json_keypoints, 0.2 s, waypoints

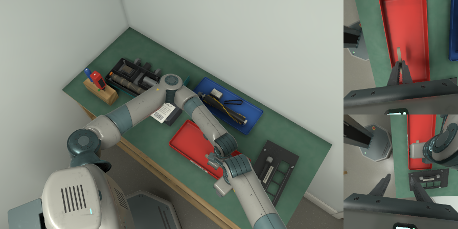R 504 -38 266, 0 0 -100, 94 33 0, 72. L 541 103 91, -3 5 -100, 85 53 0, 9. Base. Camera 303 -175 1297, 10 43 -89, 93 -36 -7
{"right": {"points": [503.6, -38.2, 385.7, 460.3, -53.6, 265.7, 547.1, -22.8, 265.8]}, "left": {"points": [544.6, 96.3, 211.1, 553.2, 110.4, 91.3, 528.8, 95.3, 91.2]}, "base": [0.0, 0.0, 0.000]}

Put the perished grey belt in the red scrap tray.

{"right": {"points": [503.6, -38.1, 385.7, 460.3, -53.6, 265.7, 547.0, -22.8, 265.8]}, "left": {"points": [546.4, 94.7, 195.1, 551.3, 106.5, 75.4, 534.3, 95.9, 75.3]}, "base": [0.0, -0.1, 0.000]}
